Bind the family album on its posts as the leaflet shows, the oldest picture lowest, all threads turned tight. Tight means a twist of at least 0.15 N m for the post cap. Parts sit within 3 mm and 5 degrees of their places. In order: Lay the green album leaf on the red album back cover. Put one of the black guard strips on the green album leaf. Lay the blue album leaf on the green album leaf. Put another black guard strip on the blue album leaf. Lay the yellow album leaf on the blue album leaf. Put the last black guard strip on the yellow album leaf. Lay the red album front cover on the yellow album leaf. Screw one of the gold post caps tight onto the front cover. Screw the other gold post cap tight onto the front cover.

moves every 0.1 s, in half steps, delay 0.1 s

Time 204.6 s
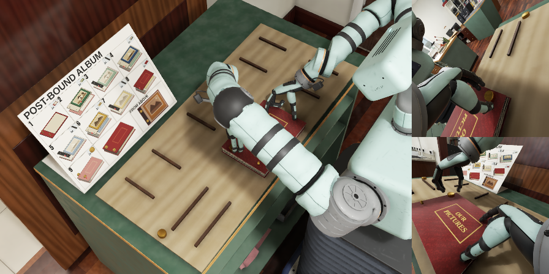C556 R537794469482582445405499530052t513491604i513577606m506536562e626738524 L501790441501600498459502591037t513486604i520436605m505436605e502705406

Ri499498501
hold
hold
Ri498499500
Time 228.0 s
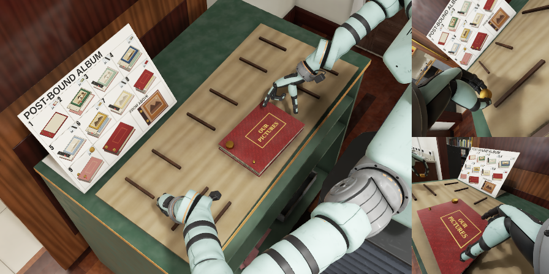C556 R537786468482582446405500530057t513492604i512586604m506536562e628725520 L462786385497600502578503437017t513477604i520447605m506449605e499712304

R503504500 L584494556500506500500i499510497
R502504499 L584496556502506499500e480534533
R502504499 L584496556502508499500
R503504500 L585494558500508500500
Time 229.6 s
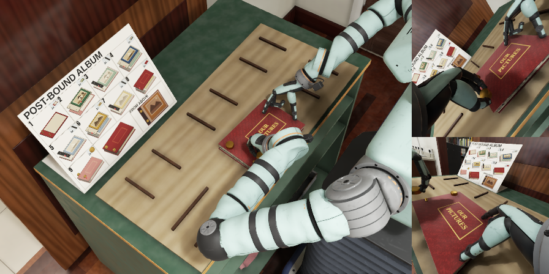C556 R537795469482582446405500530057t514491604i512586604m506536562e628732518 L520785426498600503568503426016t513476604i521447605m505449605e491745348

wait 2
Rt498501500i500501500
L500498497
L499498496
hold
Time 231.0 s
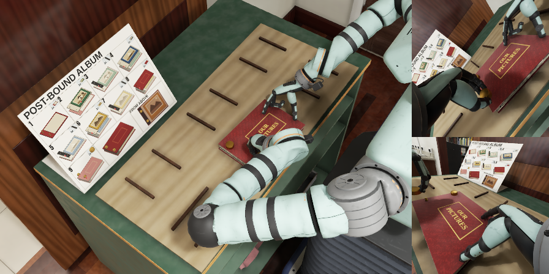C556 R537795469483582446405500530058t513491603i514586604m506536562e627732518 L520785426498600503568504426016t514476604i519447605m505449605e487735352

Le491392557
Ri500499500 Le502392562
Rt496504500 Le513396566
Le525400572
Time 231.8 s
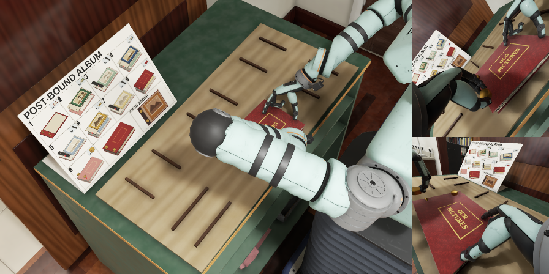C556 R537795469483582445405500530057t514492603i513587604m506536562e627732519 L520786426498600503567504426016t514476604i519447605m505449605e492690380

L499494498e578434574
Le548462542
Lt501482494m500506498
Rt495503500
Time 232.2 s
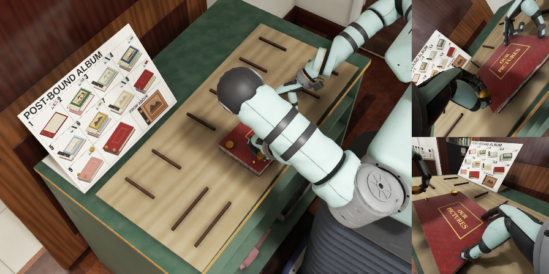C556 R538795469483582445405500530055t514494603i513587604m506536562e627731518 L520785426498600503567503426016t514476604i519447605m505449605e505677394

Rt494503500
L500498497
hold
hold
L487506500e482512486
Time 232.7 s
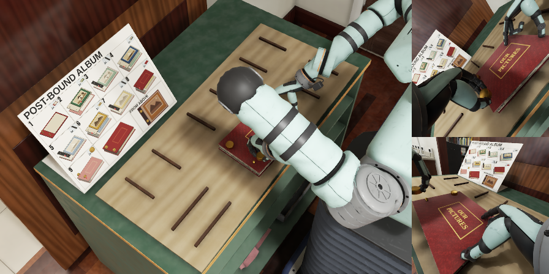C556 R537795469483582445405500530055t513494603i513587604m506536562e627731518 L520785426498600503568503426016t513476604i519447605m505449605e506677395

L477514503e469528476
L478518502e471532479
L484520499e475532484
Rt494504500 L493516501e481530489
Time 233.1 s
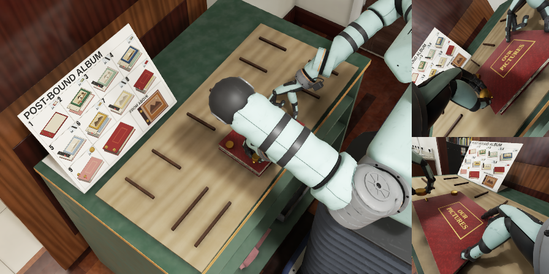C556 R537795469483582445405501530055t513494603i513587604m506536562e627732519 L516788427498600502568503426016t513476604i519447605m505449605e501681391

L500510500e487524493
L500506497e486522488
L499502498e486516488
L500502497e487516487
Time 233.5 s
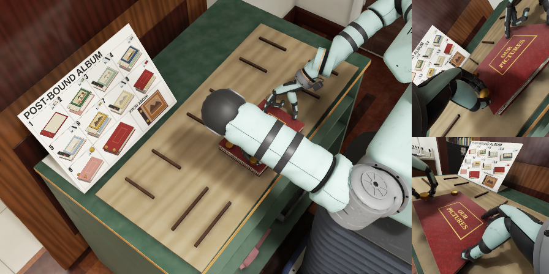C556 R537795469483582445405500530055t513494603i513587604m506536562e627731518 L515791427498600502568503426016t513476604i519447605m505449605e497687389

L502500496e486512485
L503500498e487510487
L503500500e489510489
Rt495503500 L501500502e494514492
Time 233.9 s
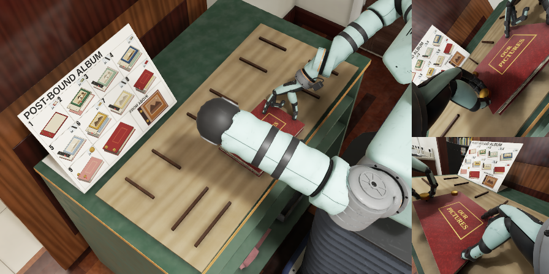C556 R537795469483582445405501530054t513494603i513587604m506536562e627732519 L515792427498600503568503426016t513476604i519447605m505449605e495689386

L498500501e491514489
Le490516487
L498502497e488514484
L498496497e488508481
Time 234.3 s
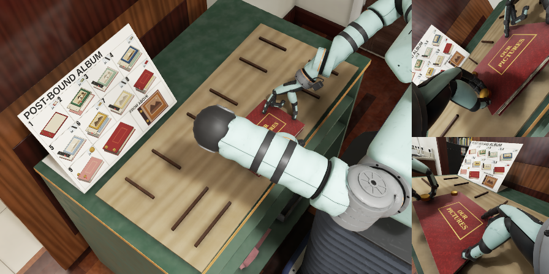C556 R537794469483582445405501530053t513495603i513587604m506536562e627731519 L515792427498600502568503426016t513476604i519447605m505449605e493692383

Rt496502500 L499498493e491512485
L502500493t501483494i499512496e490512487
L503500498e491514489
L502502499e491516489
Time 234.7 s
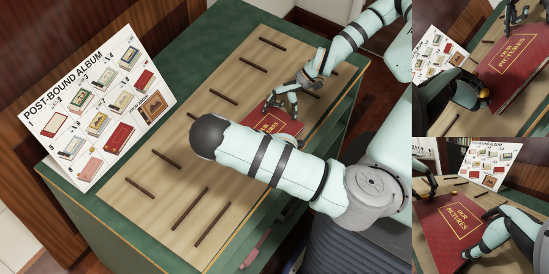C556 R537795469483582445405501530054t513495603i513587604m506536562e627731519 L515792427498600503567503426016t514476604i520446605m505449605e491695380

L500504497e493516491
L500502497e495510494
Le499506496
Rt496502500
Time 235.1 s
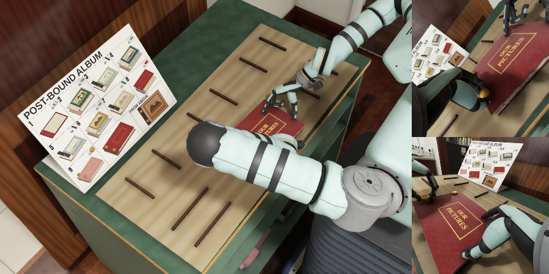C556 R537795469483582445405501530054t513495603i513587604m506536562e627731519 L515793427498600503568503426016t513476604i521447605m505449605e489698378

hold
hold
hold
L500498497500520500500e488508471
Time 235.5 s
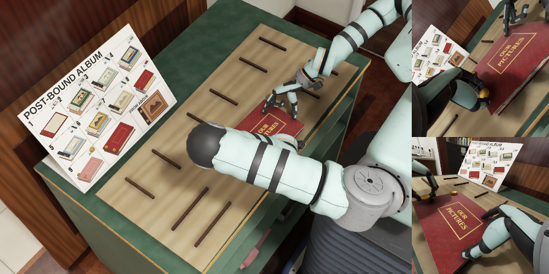C556 R537795469483582445405501530054t513495604i513587604m506536562e627731518 L515793427498600503568504426016t513476604i521447605m505449605e489698378

Rt496502500 L500498497500544500500
L499498498499572498500
L499500498500600500500
L499498498500612500500e499470463
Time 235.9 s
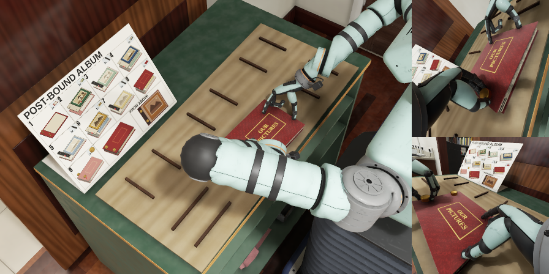C556 R537795469483582445405501530054t513495604i513587604m506536562e627731519 L515793428499600503532503405016t512476604i520447605m505449605e487697370

L499498498500616500500
Rt497502500 L502498499500616500500
L500498497498614501500t503483495
L499500498498614501500e495536514
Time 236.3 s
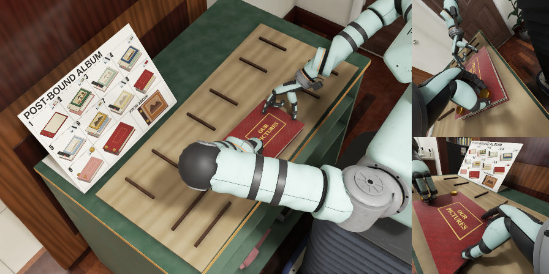C556 R537795469483582445405501530054t513495604i513587604m506536562e627731519 L516793428501600504448504415016t512476604i520447605m505449605e486693364

L499500498498614501500
L500500497498614501500
L500500497498616501500
L499500498498614501500
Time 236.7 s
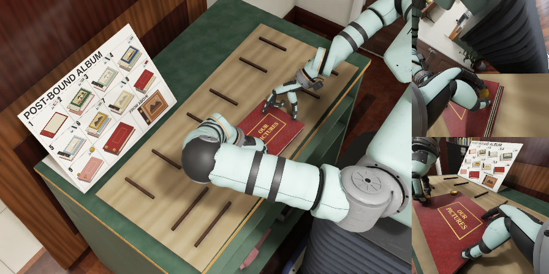C556 R537795469483582445405501530054t513495604i513587604m506536562e627731519 L516793428502600502401502486016t512476604i520447605m505449605e487700371

L499500498498614501500
L500500497500614503500
L500498497500614503500
L500498497498616504500e563482585
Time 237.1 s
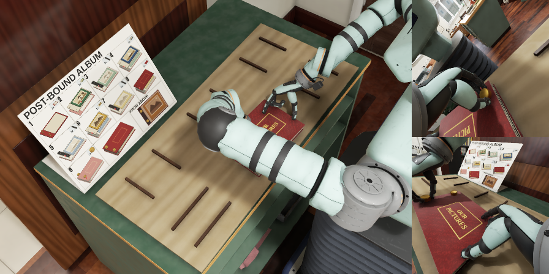C556 R537795469483582445405500530053t514495604i513587604m506536562e627731518 L516793428502600500425502566016t512476604i520447605m505449605e494702390

L500500497498614504500
L500498497500614503500t504482495i498512496
L499498498500614503500
Rt495502500 L499498498500614503500
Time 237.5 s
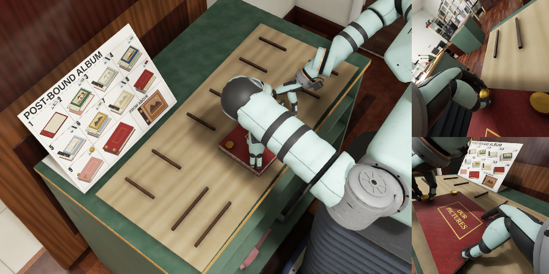C556 R537795469483582445405500530053t514495604i513587604m506536562e627731518 L516793427500600498503502600016t513477604i520447605m505449605e507696405

L498498497498612501500e541466524
L498500497500612500500e523474510
L499500498500604500500
L500498497500564500500
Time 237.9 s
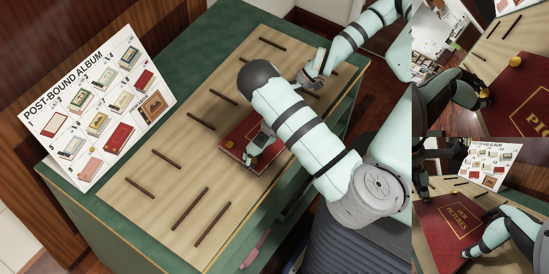C556 R537795469483582445405500530053t513496604i513587604m506536562e627731518 L516793427498600499578502562016t513477604i520447605m505449605e515689410

L502498499500522500500
hold
hold
hold
L500500500t501491498i498507498m500503499e489508496
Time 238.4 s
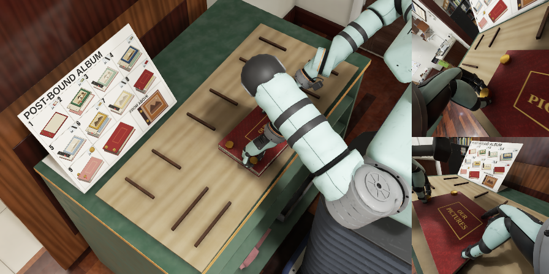C556 R537795469483582445405501530053t513495604i513587604m506536562e627731518 L516793427497600499589503546016t514476604i521447605m505449605e518686411

L500500503t500501500i500501500m500501500e482512493
Li500499500m500499500e484512492
L500500500t500502500i500499500m500499500
Lt501502500i500498500m500498500
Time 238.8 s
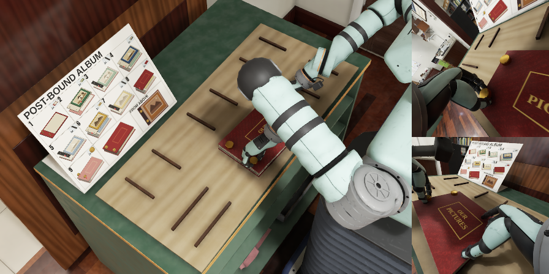C556 R537795469483582446405500530053t513495604i513587604m506536562e627731519 L516793427497600499589503546019t513478605i521445606m505448606e515688410

L500498500501496502500t501503500i500498500m500497500
L500496500500482500500t500508500i500491499m500489499
L500494497502464499500t499506500m501487499
L498496497502432499500i500494500m501490499
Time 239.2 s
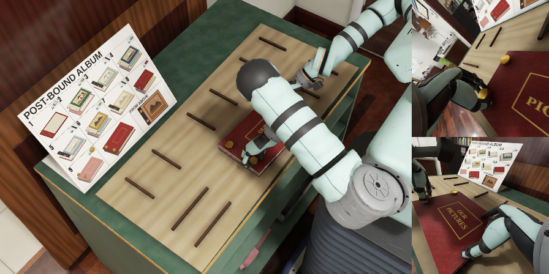C556 R537795469483582445405501530053t513496604i513587604m506536562e627731519 L516793428497600499586503551026t514481605i521442606m505443606e515688410

L498498497500402500500m501497500
L500498497500390500500m500501500
L499498498502390499500
L499498498502390499500
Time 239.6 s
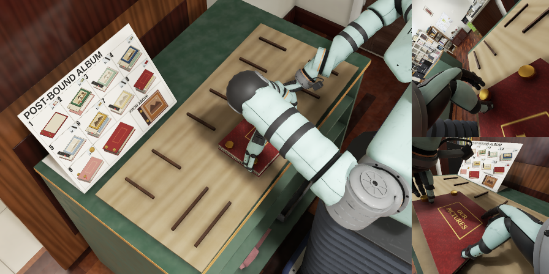C556 R537795469483582445405501530053t513495604i513587604m506536562e627731518 L515793428498600498536503593037t513485605i521436605m506435605e509695407

L499498496502388499500
L499498496502388499500
L499500496502388499500
L499500496502388499500
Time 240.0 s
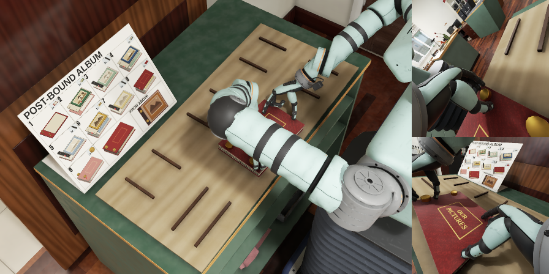C556 R537795469483582445405501530053t513495604i513587604m506536562e627731518 L515793428500600498452502588037t513486605i521436605m505435605e498703396

L499498496502388499500
L499498496502388499500
L499498496502388499500
L502498496502388499500
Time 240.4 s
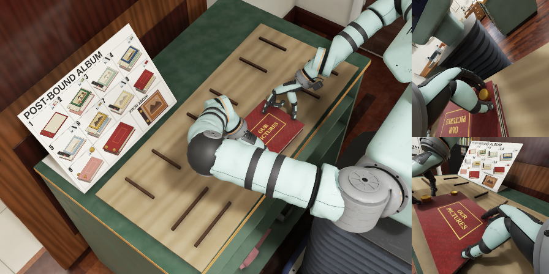C556 R537795469483582445405501530053t513495604i513587604m506536562e627731519 L515793427501600499402501521037t513486605i521436605m505436605e488708377

L502498496504388499500
Rt495502499 L502498496504388499500
L504498499503388500500e505428491
L511496501503390498500
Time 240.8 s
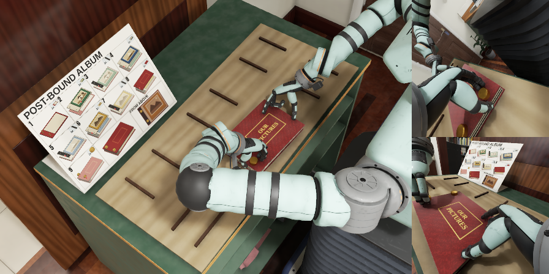C556 R537794469483582445405501530053t513495604i513587604m506536562e627731519 L515793427501600501420501439037t513486605i521436605m505436605e484706358

Rt496503500 L510492503505388496500e555386619
L501492502503390500500e544440592
Rt496503501 L495496496501392504500e515498542
L497502492500390503500e486550505
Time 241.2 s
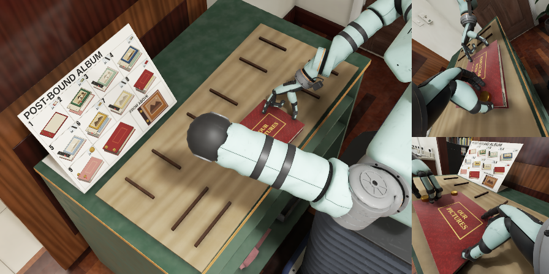C556 R537795469483582445405500530054t513495603i513587604m506536562e627731518 L516793429502600504494504400037t513486605i521436605m505436605e491686376

R499502496 L498502491500394503500e473588485
L501502489497432502500e480572488
Rt495502499 Le495528496
L504498499500498503500
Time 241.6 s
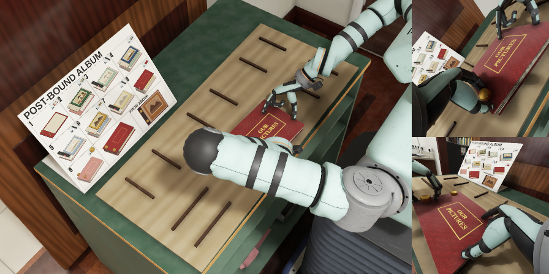C556 R537795469483582446405500530054t513494604i513587604m506536562e627731519 L515794427499600503560503420037t513486605i521436605m505436605e488699375

hold
Rt495503500
hold
L500498497500500500500
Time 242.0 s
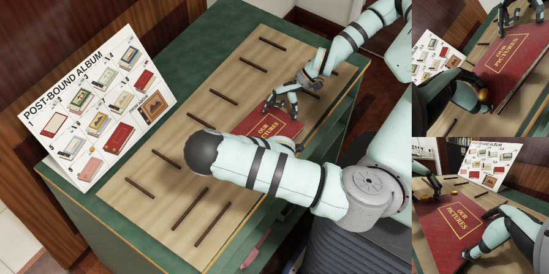C556 R537795469483582445405500530054t513495603i513587604m506536562e627731518 L515794427498600503561503421037t513486605i521436605m505436605e488699375

Lt500499500i499502500
Lt500493500i499507500m500506500e497508492
L503498500t500489500i500508500m500511500
Lt500492498i500504499m500503499e495512491
Lt499500500i500501500m500501500e492516483
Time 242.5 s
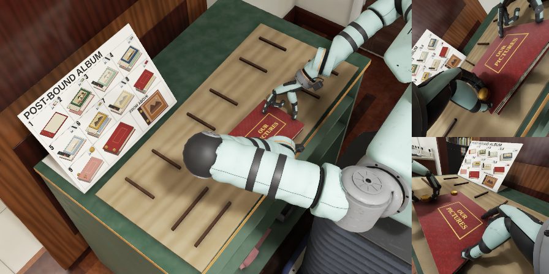C556 R537795469483582445405500530053t513495603i513587604m506536562e627731518 L516794427498600502561503421027t513480605i520441606m505440605e487700374

Lt500502500i500504500m500503500
Lt501489498i499506499m500506499
Lt503472490i498514496m499513495
Lt505461479i497519492m499518491
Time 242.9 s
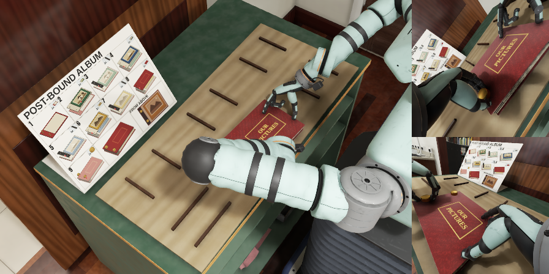C556 R537795469483582445405501530053t513495603i513587604m506536562e627731518 L516794427498600503561503421020t513477604i520445605m505444605e487703372

L500496500500514500500t504465481m499517492
L499496498500534500500t504467483i498519492
L499496498500564500500t502470485i499518493e495472464
L499496498500594500500t500473487i499517494m501515494e500456467
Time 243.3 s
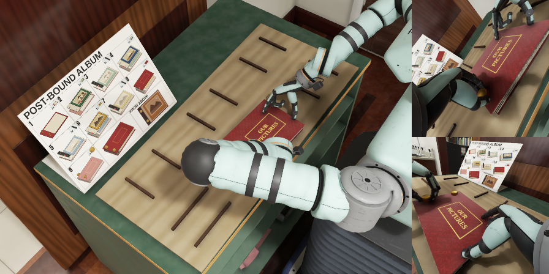C556 R537795469483582445405500530053t514496603i513587604m506536562e627731518 L516794427498600503551503414014t515473603i519446605m503446604e486701370

L499496498500610500500t499476489i498513495m501512495
L497496500500614500500t498480492i497507497m502510496
L497496500500616500500t497484495i498504499m501508497
L497496500500616500500t496487496i498503499m501506498
